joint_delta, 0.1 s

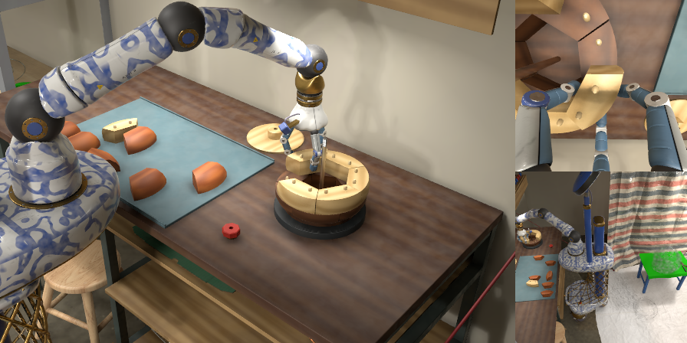R joints 33 56 12 63 -12 61 -81, 611 -269 98, 1 -1 -100, 49 87 -1, 54, tips 0 -42 147, 27 16 145, -27 16 146. Torso joints 578. Base. Camera -466 -1073 918, 63 56 -54, 67 -74 1

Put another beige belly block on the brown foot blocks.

R500503499500499496500485t500520495i495487496m505486497 B500500500
